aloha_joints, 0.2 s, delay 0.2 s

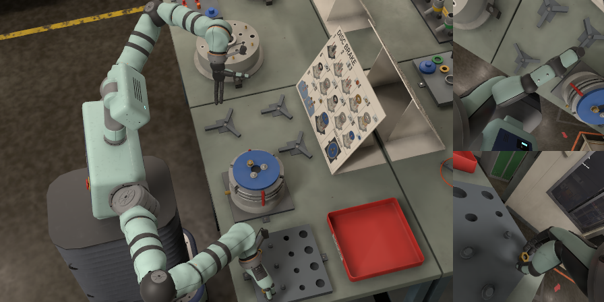R joints 126 112 -128 128 -153 103 -96, 401 -483 918, 0 0 -100, 29 -96 0, 24, tips 13 21 104, 17 58 105, 4 58 105. L joints 113 78 -74 108 -71 100 -69, 419 111 1112, -21 -89 -42, 9 -44 89, 71, tips 101 -4 42, 19 -89 104, 4 -85 108. Torso joints 181. Base. Camera 246 -1158 2545, 8 59 -80, 97 -23 -7
[1.972, 1.363, -1.292, 1.892, -1.244, 1.743, -1.209, 0.88, 0.101, -0.004, 0.042, 0.019, -0.089, 0.104, 0.004, -0.085, 0.108, 2.203, 1.947, -2.230, 2.230, -2.669, 1.791, -1.681, 0.29, 0.013, 0.021, 0.104, 0.017, 0.058, 0.105, 0.004, 0.058, 0.105, 0.181, 0.000, 0.000, 0.000]

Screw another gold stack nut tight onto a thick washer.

[1.972, 1.363, -1.292, 1.892, -1.244, 1.743, -1.209, 0.89, 0.101, -0.004, 0.042, 0.019, -0.090, 0.104, 0.004, -0.086, 0.107, 2.200, 1.969, -2.223, 2.239, -2.673, 1.765, -1.718, 0.15, 0.013, 0.026, 0.104, 0.017, 0.052, 0.105, 0.004, 0.051, 0.105, 0.181, 0.000, 0.000, 0.000]
